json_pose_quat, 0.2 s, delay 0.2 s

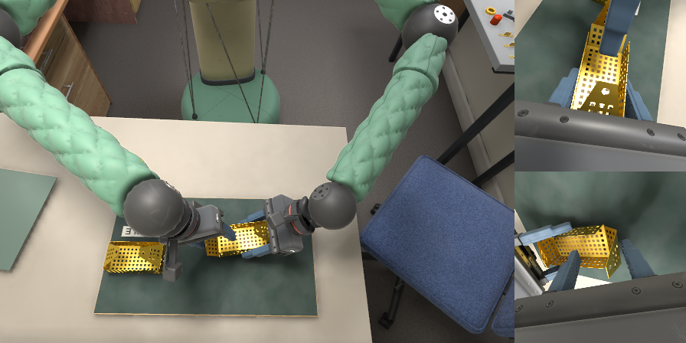R 950 -101 66, 0 37 -93, 0 -93 -37, 60. L 949 -35 39, 0 -77 -64, -100 0 0, 58. Camera 1158 -60 723, -47 9 -88, 14 99 3
{"right": {"position": [0.950, -0.101, 0.066], "rotation": [0.187, -0.982, 0.002, 0.000], "gripper": 0.060}, "left": {"position": [0.949, -0.035, 0.039], "rotation": [0.300, 0.639, -0.642, 0.299], "gripper": 0.058}}

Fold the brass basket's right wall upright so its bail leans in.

{"right": {"position": [0.950, -0.089, 0.080], "rotation": [0.303, -0.953, 0.003, 0.002]}, "left": {"position": [0.950, -0.036, 0.038], "gripper": 0.056}}
